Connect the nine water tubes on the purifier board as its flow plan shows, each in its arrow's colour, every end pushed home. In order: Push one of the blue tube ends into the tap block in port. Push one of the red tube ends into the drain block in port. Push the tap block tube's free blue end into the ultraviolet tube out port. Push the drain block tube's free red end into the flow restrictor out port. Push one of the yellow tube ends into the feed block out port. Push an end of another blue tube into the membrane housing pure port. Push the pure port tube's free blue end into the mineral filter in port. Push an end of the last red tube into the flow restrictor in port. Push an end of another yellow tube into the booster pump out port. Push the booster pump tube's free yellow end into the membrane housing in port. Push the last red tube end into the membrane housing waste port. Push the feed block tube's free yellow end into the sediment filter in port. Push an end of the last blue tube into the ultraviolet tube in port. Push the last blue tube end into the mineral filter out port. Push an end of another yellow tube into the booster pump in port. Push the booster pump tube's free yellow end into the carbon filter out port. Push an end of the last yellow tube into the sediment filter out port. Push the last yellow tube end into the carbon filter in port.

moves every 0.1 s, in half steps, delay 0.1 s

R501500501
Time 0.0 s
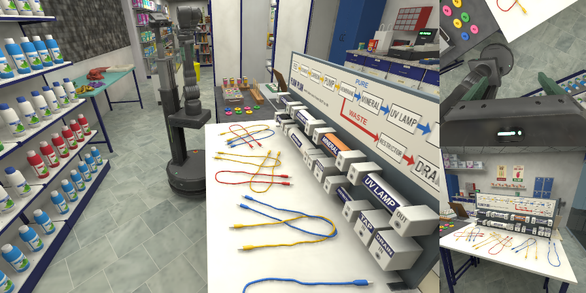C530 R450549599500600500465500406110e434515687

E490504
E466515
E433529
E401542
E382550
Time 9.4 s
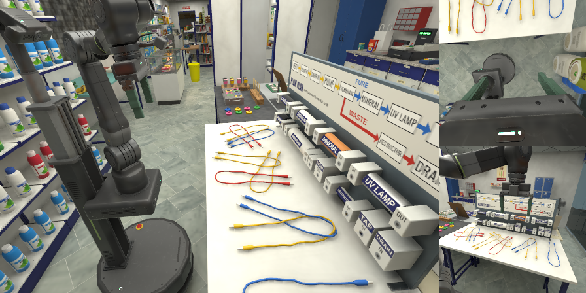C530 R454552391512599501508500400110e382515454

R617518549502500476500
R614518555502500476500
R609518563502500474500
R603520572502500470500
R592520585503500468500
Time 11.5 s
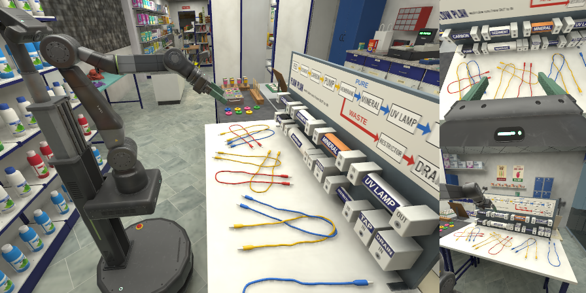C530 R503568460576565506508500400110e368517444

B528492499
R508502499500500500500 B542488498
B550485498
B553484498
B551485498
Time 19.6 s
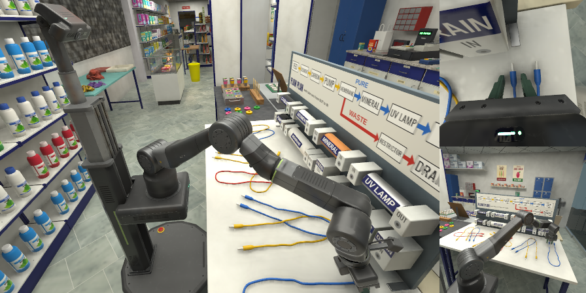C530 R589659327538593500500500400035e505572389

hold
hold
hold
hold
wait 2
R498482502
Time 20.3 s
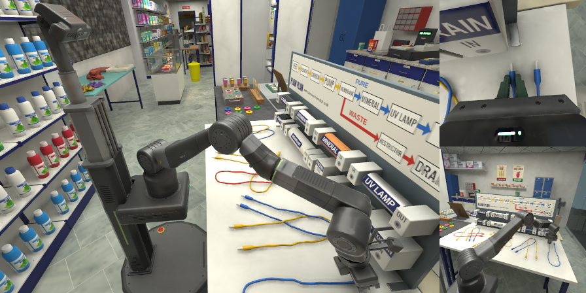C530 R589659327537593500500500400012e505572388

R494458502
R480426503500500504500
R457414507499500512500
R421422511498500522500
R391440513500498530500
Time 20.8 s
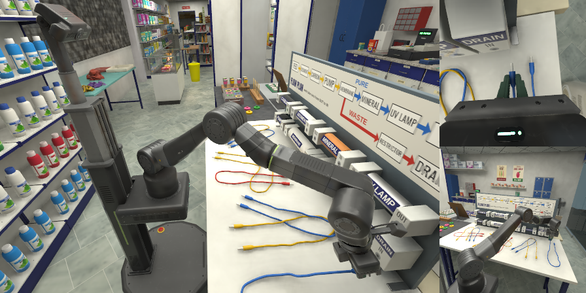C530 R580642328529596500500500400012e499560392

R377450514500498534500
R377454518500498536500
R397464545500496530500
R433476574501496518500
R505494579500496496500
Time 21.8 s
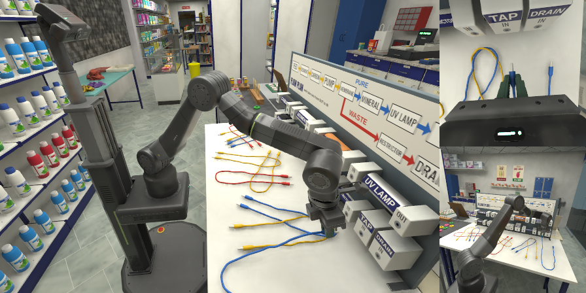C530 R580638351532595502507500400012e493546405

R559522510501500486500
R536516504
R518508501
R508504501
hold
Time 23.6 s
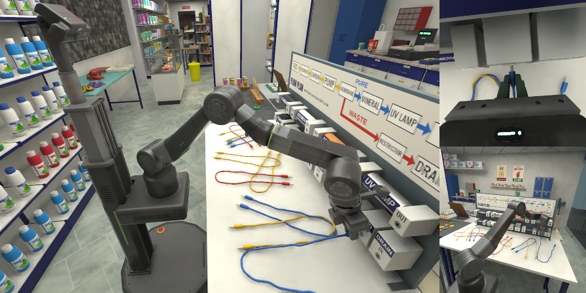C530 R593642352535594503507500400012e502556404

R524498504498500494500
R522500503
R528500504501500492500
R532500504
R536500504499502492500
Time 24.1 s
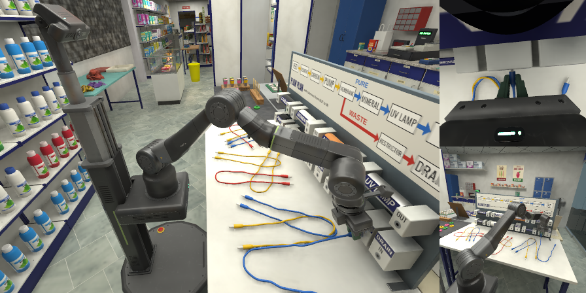C530 R594642352535594503507501400012e504559403

hold
R530502504
hold
hold
R518502503
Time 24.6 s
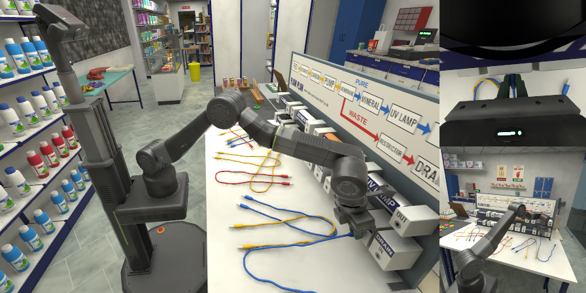C530 R596642352535594503506501400012e505559404

R508502503
R500502502498500494500
R494500502
R494500502
R494500504
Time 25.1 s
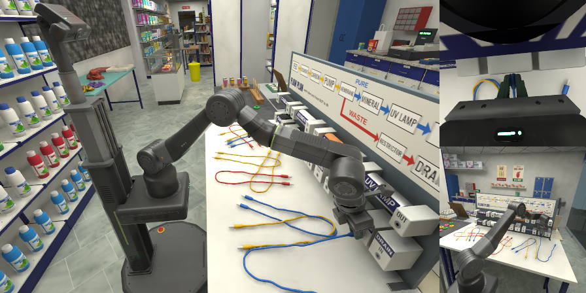C530 R596642352538593502506500400012e503556404

hold
hold
R494500502500500502516
R492500501
hold
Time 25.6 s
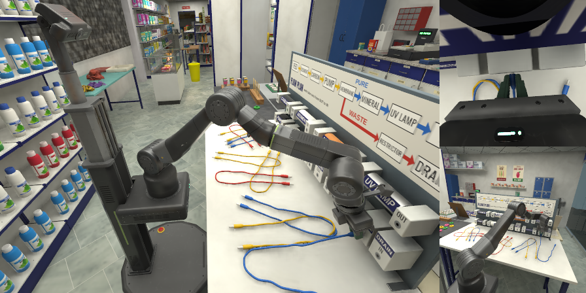C530 R596642352538592502506499400012e503556404

hold
hold
hold
hold
hold
R486502501
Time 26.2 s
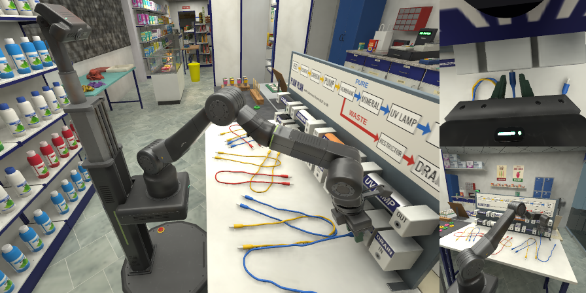C530 R595642352537593502506500400028e502556404

R472504500500500502500
R468502500
R472502500
R484502501
hold
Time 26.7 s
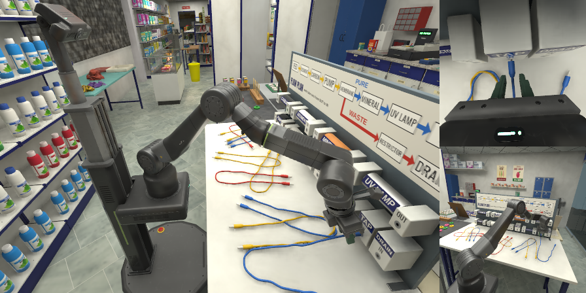C530 R588644352536593502506500400028e499553404

hold
R498498502500498502472
hold
R498498502500500500500
hold
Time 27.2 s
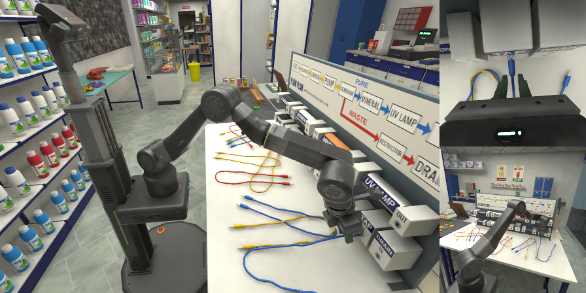C530 R588644352535593502507500400008e500553404

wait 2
R502496502
R508496503
R512496503
R516496503
R520496503
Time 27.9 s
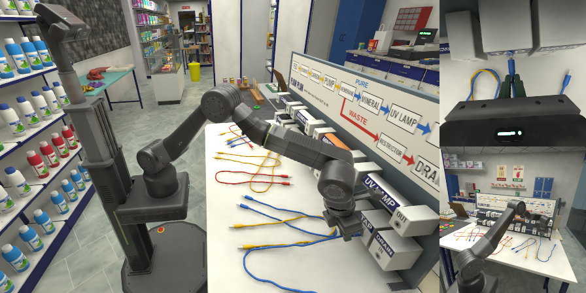C530 R588644352534594503507500400007e500554404

R522496503
R526496504
R528496504
R530496506
R534496506
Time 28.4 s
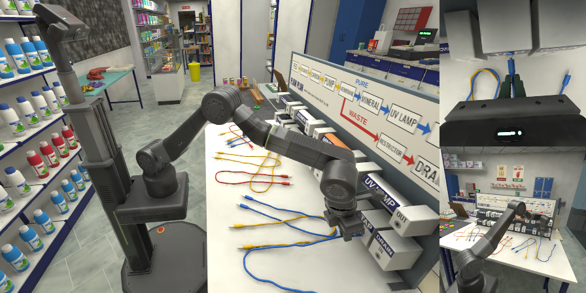C530 R588644352532595503507501400007e501555404

hold
R530498506
hold
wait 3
R522498505
R514498505
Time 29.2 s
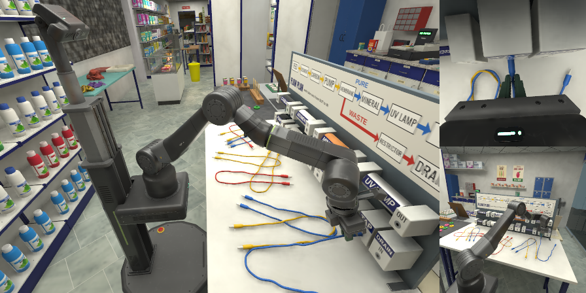C530 R589644352532595502507500400007e502556404

R506498504
R500498504
R500498504
hold
hold
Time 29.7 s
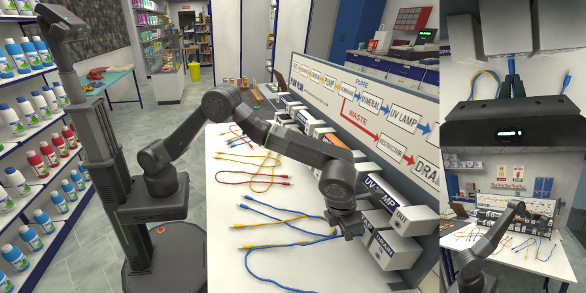C530 R589644352535594502506500400007e500554404

R500498504500500498522
hold
hold
hold
hold
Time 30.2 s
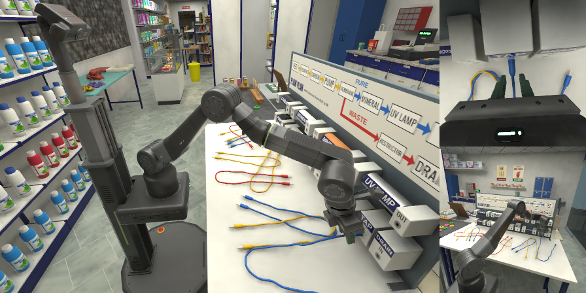C530 R589644352536593502506500400029e500553404

hold
R494486502
R486464501
R480452501
R482456499
R486470499
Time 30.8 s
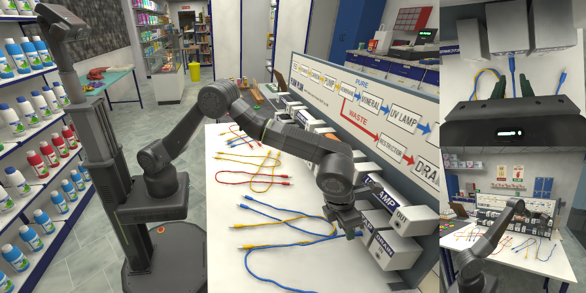C530 R586636352536593502506500400029e496549405

R492482501
R496490502
hold
hold
hold
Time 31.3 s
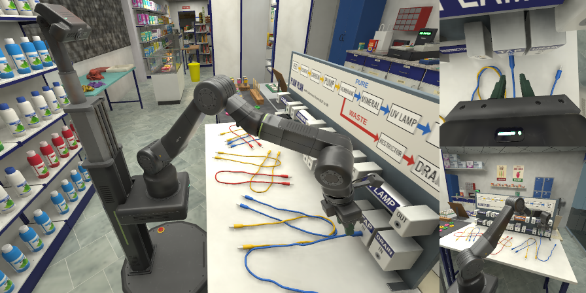C530 R585633352536593502506500400029e495548405

R490496523500502502500
R485496547500504504503
R479494575500506504500
R471494596500506506504
R466494612499508508500
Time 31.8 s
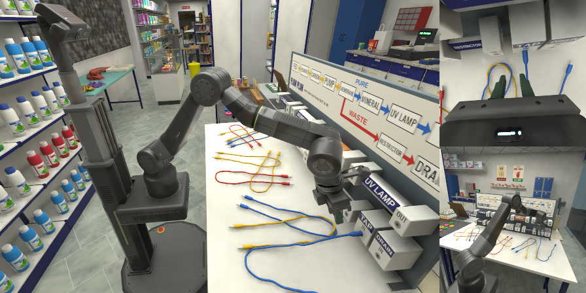C530 R580632370532595500502500400033e490541414

R466496620499510508500
R466498622501510508500
R464498622501512510500
R464500620501512510500
R466504620501510508500
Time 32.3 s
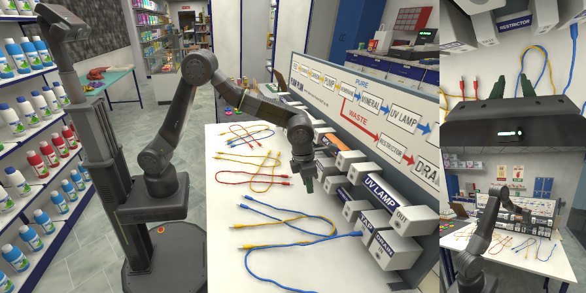C530 R571633403524597498491500400033e482531432

R466512618501510508500
R466518612501508508500
R475530599502506506500
R487540579502506506500
R501540544502504504500
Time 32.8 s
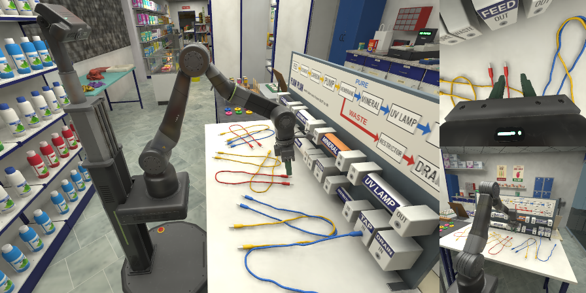C530 R565641430517598496484499401033e479529444

R509530515
R508516501
R504506498
hold
hold
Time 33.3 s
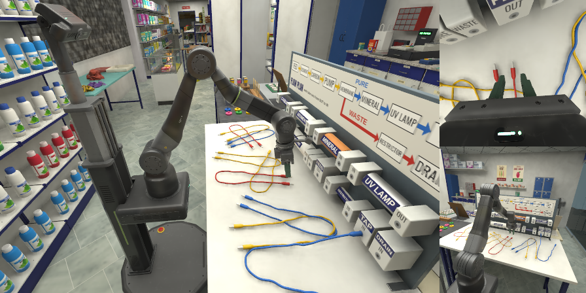C530 R567644430517598497483500401033e483531445

hold
hold
R498500500
R498500498
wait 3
R498516500499500490500
R496536500497498480500
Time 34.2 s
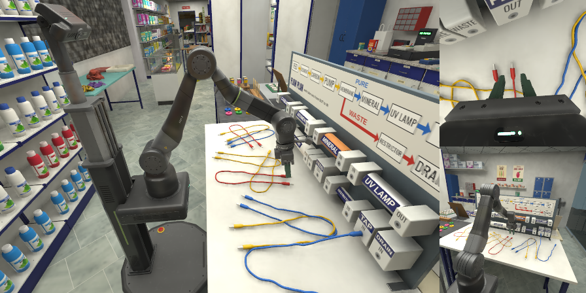C530 R567645430518598497483500401033e483531445

R494550500496498476500
R496554500496498476500
R498546502
R498532502498500494500
R498516500
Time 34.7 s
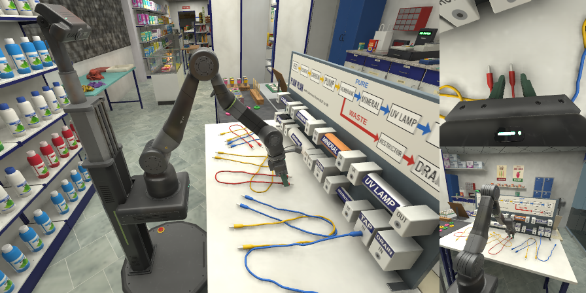C530 R566658430535594495485500401033e487534446

hold
hold
R498500500500500500466
hold
hold
hold
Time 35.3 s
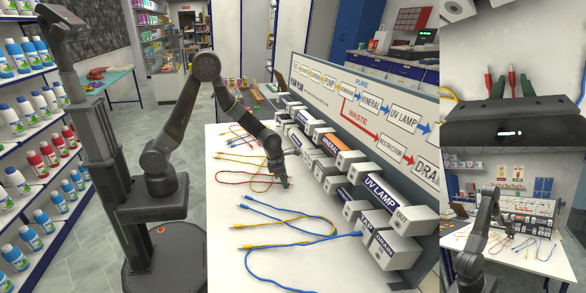C530 R566659430536593494485500401013e487534446

hold
hold
hold
hold
R498482496
R497462490
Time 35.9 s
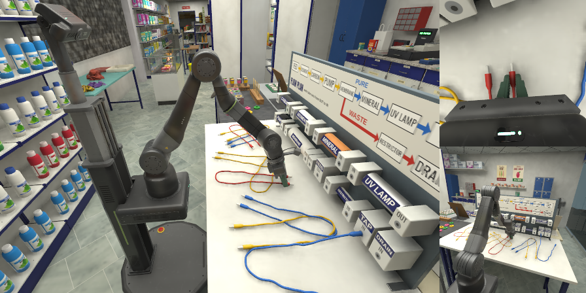C530 R566658429536593494485500401012e486533445

R492450463
R491448431
R490456409
R491462399
R489466395
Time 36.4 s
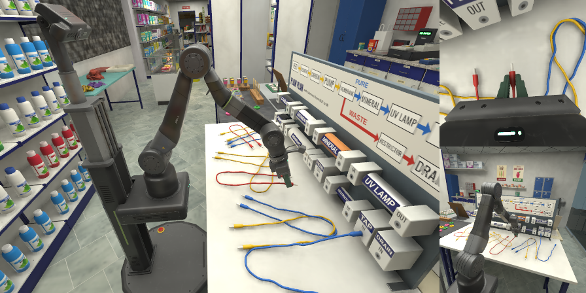C530 R564646410536593495485500401012e479529437

R487466395
R487464395
R489464397
R489466397
R489466397
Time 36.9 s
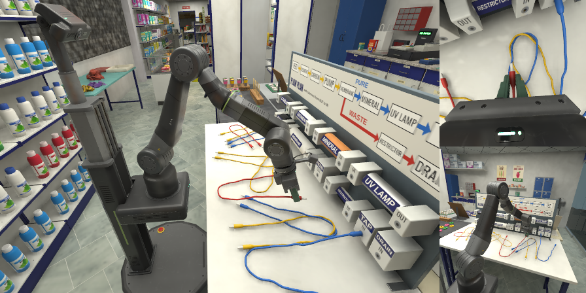C530 R561636378536593495485500401012e476529424

R487466395
R491466397
R507468400500496500500
R527474404498492498500
R554484412498484496500
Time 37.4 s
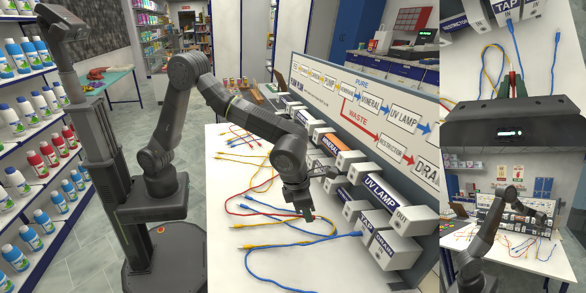C530 R563628353536593496488500401012e479534411

R573496423498478496500
R577524433498478494500
R570546445500482494500
R561554462500488496500
R551550481498494496500
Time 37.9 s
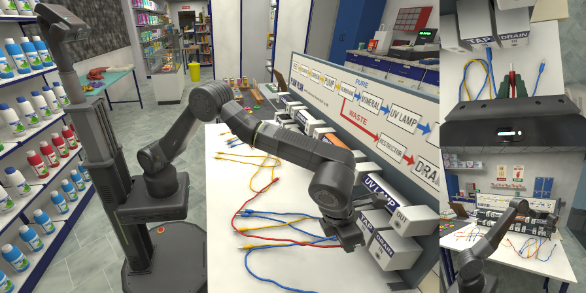C530 R584638335540592503506501400012e495554396

R540534495
R528518500
R514508501500500500500
R506502502
hold
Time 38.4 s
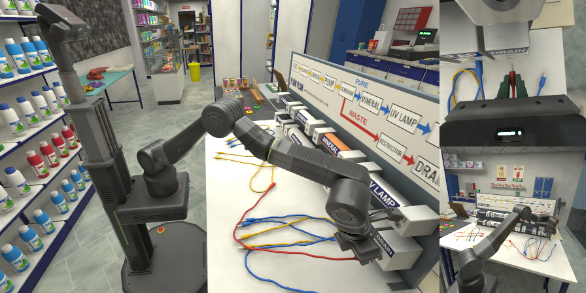C530 R590642334540591503507500400012e501561394

hold
hold
R498498502
hold
R498498504
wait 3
R506496502500500498500
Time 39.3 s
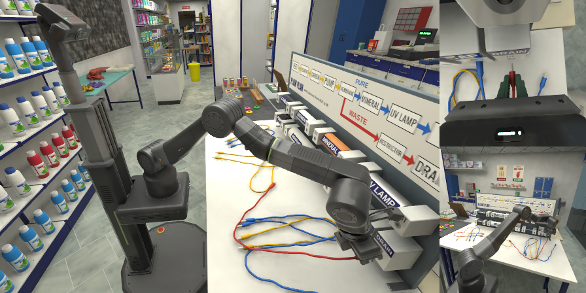C530 R590642334540591503507500400012e501561394

R514496503500500496500
R516498505
R514498505
R512498503
R514496503500500502500
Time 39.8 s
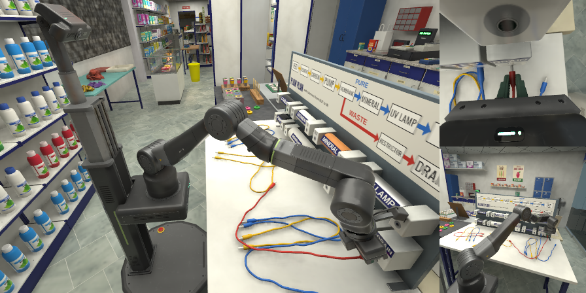C530 R594642335541591503506500400012e503563394

R516496503500500500500
R520498505498500496500
R520500505498500494500
R524500506500500494500
R528500506500500494500
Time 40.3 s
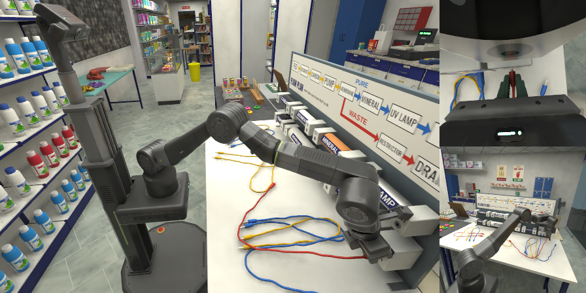C530 R596642335541591503506500400012e505566394

R528500506
R526500506
hold
hold
R524500506
R516500505
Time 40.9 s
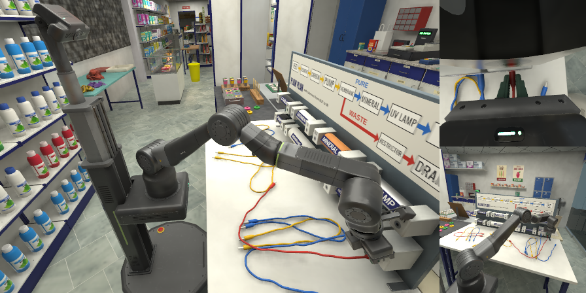C530 R597642335541591503506500400012e505567393

R508498505
R500498504
R494496504500500498500
R494496504
hold
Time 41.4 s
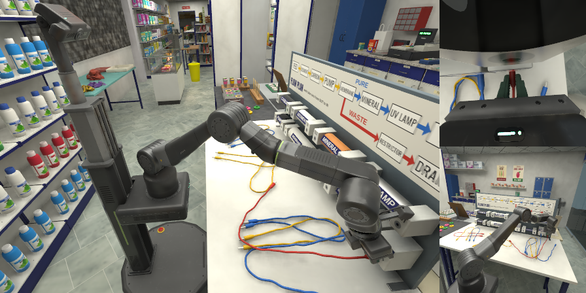C530 R597642335542591502506500400012e504565394

hold
R494496506500500498518
hold
hold
hold
hold
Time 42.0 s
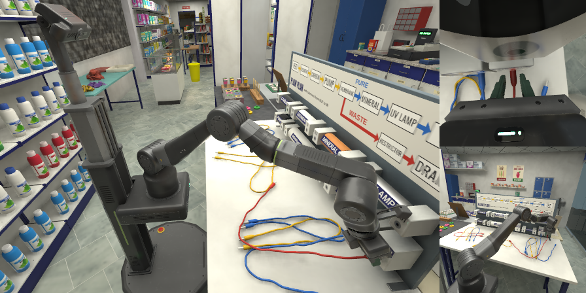C530 R596642335543590502506500400030e503564394

hold
R494486500
R484466501
R476454500
R478456500
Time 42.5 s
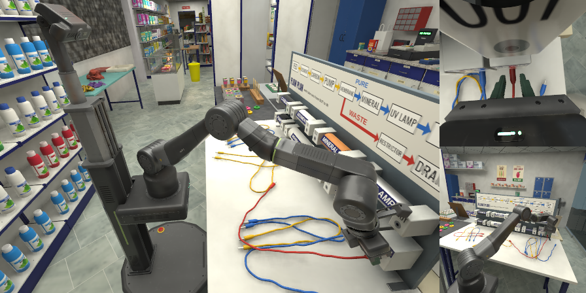C530 R594638335543590502506500400030e501560395

R484470501
R492482501
R496490502
hold
hold
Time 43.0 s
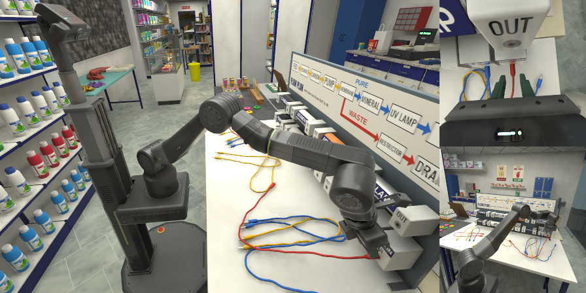C530 R591632335543590502506500400030e499558395

hold
R489496483500510502503
R477496460500522504504
R466498438502538504500
R463506423502548506500
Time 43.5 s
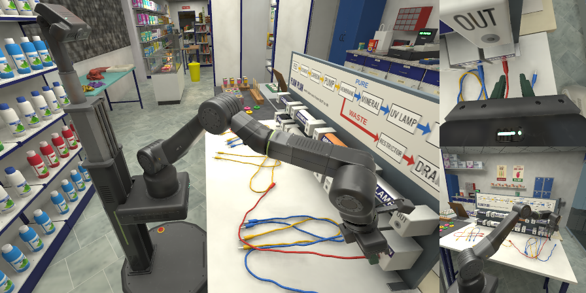C530 R586632324540592494484501401034e498559393

R471532426500544506500
R482558437500534504500
R499552462500520502500
R513530483
R512514495
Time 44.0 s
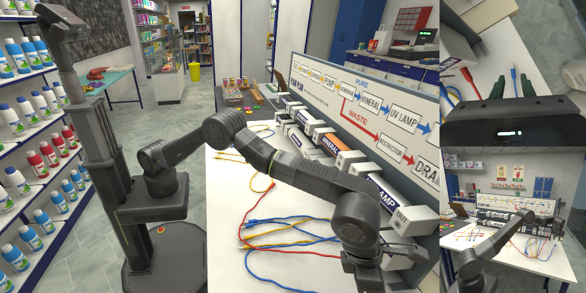C530 R585643312535593486464500407034e502569386

R504508498
hold
hold
hold
R498516502500498500500
R498538502500494502500
